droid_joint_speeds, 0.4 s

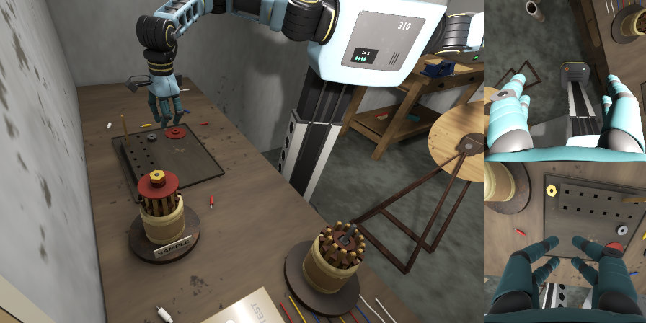R joints 79 125 -93 106 -87 77 -56, 211 -601 1032, 0 1 -100, -80 -59 -1, 18, tips 19 -17 131, 19 17 131, -19 17 131, -19 -17 131. L joints 121 43 -93 104 -64 101 -27, 421 150 1259, 0 0 -100, 0 -100 0, 112, tips 19 66 131, 19 -66 131, -19 -66 131, -19 66 131. Torso joints 809. Base. Camera 819 -469 1390, -76 13 -63, 7 99 11

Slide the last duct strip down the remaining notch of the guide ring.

[0.06, -0.04, -0.10, -0.79, 0.14, 0.01, -0.56, 0.84, 0.000, 0.000, 0.000, 0.000, 0.000, 0.000, 0.000, 0.000, 0.000, 0.000, 0.000, 0.000, 0.00, 0.00, 0.00, -0.01, 0.00, 0.00, 0.00, 0.00, 0.000, 0.000, 0.000, 0.000, 0.000, 0.000, 0.000, 0.000, 0.000, 0.000, 0.000, 0.000, -0.002, 0.000, 0.000, 0.000]
